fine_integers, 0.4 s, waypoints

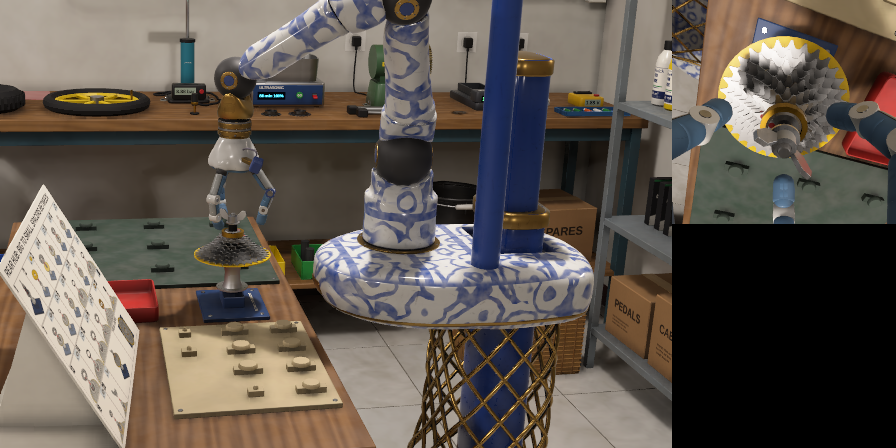R 385 30 167, 0 1 -100, 98 -21 0, 74, tips 0 -50 147, 37 21 147, -37 21 147. Base. Camera 624 1814 689, -23 -93 -28, -97 22 4
38462,2958,16661,-24443,-19711,-109,7422,0,-4974,14672,3741,2118,14682,-3701,2111,14676,0,0,0

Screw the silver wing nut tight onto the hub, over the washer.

38487,2964,16672,-24431,-19696,-85,6458,0,-4344,14671,3398,1932,14685,-3359,1912,14679,3,11,0
